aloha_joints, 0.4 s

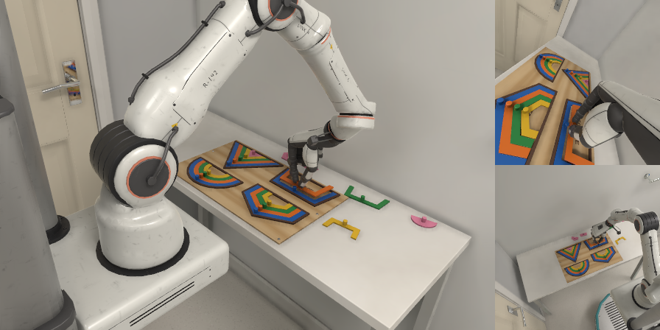R joints 9 40 99 -112 -63 75, 610 59 43, -3 4 -100, 21 98 3, 0, tips 21 52 176, 23 79 178, 10 64 89, -14 61 79, -31 60 72. Torso joints 551. Base. Camera -235 -553 690, 62 60 -51, 71 -70 3
[0.155, 0.704, 1.725, -1.952, -1.096, 1.308, 0.00, 0.021, 0.052, 0.176, 0.023, 0.079, 0.178, 0.010, 0.064, 0.089, -0.014, 0.061, 0.079, -0.031, 0.060, 0.072, 0.551, 0.000, 0.000, 0.000]

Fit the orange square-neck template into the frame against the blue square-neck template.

[0.160, 0.709, 1.726, -1.942, -1.094, 1.293, 0.00, 0.022, 0.062, 0.173, 0.025, 0.070, 0.175, 0.009, 0.064, 0.089, -0.014, 0.061, 0.079, -0.030, 0.059, 0.072, 0.551, 0.000, 0.000, 0.000]
